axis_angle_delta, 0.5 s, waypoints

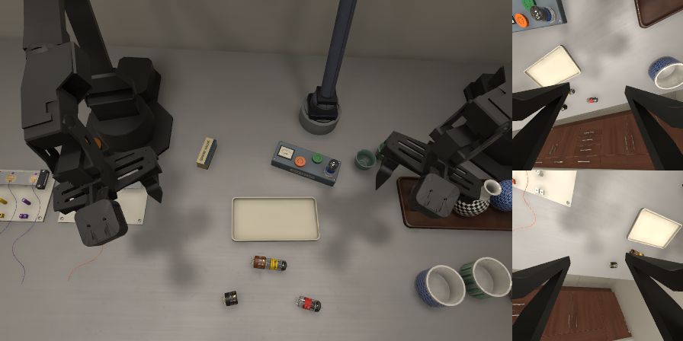R 322 -358 189, 11 26 -96, -39 90 20, 66. L 289 78 192, 16 -19 -97, 51 86 -8, 66. Camera 513 -191 734, -44 4 -90, -1 100 5

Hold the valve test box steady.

right position: -7.8 11.3 -2.4; rotation: 0.35 -0.36 0.86 26.7
left position: -4.9 -0.6 -2.6; rotation: -0.30 -0.20 -0.93 33.8
